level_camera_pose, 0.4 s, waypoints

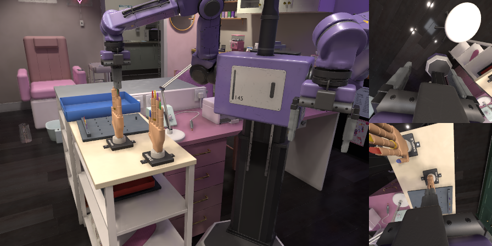R -241 218 976, 1 100 0, -88 1 -48, 1. L 293 230 537, 0 100 0, -86 0 51, 94. Base. Camera 475, 1 35 94, 100 -2 0
R440554494501600500412501452001 L573558384500600500414500551094 B500500500

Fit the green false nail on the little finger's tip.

R440556494500600500412500452002
